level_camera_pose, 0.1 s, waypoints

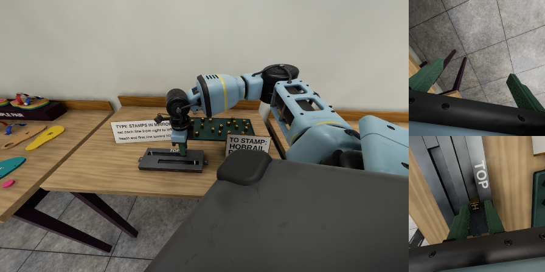R -84 409 381, -1 100 0, 6 0 100, 27. L -416 147 -122, 0 100 0, -61 0 -79, 110. Base. Head -52 41. Camera 461, 0 66 75, 100 0 0
R479602345499600500506500600027 L396537219500600500439500421110 B500500500 E500500

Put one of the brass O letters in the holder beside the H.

R491599357500600500486500599027 E501500
